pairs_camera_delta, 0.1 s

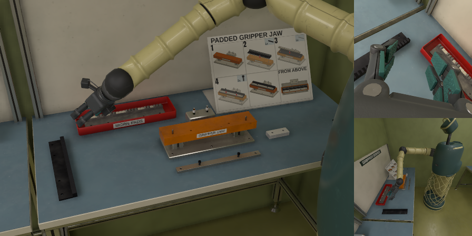R -301 -15 1445, -57 38 73, 57 -45 69, 67. Camera 936, -1 -84 -55

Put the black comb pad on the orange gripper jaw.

position x=-34 y=+23 z=-32 rotation rx=+0.1 ry=+8.1 rz=+5.1
